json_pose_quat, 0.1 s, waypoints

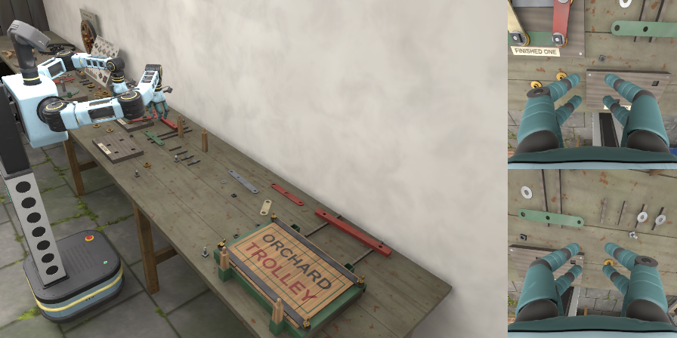R 531 -138 1017, 0 0 -100, 15 -99 0, 33, tips 18 -25 131, 19 25 131, -19 24 131, -19 -24 131. L 458 131 994, 0 0 -100, 3 -100 0, 33, tips 19 24 131, 19 -25 131, -19 -24 131, -19 24 131. Base. Camera -225 -1744 1797, 55 64 -53, 77 -64 3
{"right": {"position": [0.531, -0.138, 1.017], "rotation": [0.001, 0.997, 0.074, -0.001], "gripper": 0.033, "thumb": [0.018, -0.025, 0.131], "index": [0.019, 0.025, 0.131], "middle": [-0.019, 0.024, 0.131], "ring": [-0.019, -0.024, 0.131]}, "left": {"position": [0.458, 0.131, 0.994], "rotation": [0.002, -1.000, -0.015, 0.000], "gripper": 0.033, "thumb": [0.019, 0.024, 0.131], "index": [0.019, -0.025, 0.131], "middle": [-0.019, -0.024, 0.131], "ring": [-0.019, 0.024, 0.131]}, "base": [0.000, 0.000, 0.000]}

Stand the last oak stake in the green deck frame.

{"right": {"position": [0.531, -0.139, 1.016], "rotation": [0.001, 0.998, 0.069, 0.000], "thumb": [0.018, -0.026, 0.130], "index": [0.019, 0.025, 0.132], "ring": [-0.019, -0.025, 0.131]}, "left": {"position": [0.458, 0.130, 0.994], "rotation": [0.003, -1.000, -0.015, 0.000], "thumb": [0.019, 0.025, 0.131], "index": [0.019, -0.024, 0.132], "middle": [-0.019, -0.025, 0.131], "ring": [-0.019, 0.025, 0.131]}, "base": [0.005, 0.033, 0.000]}
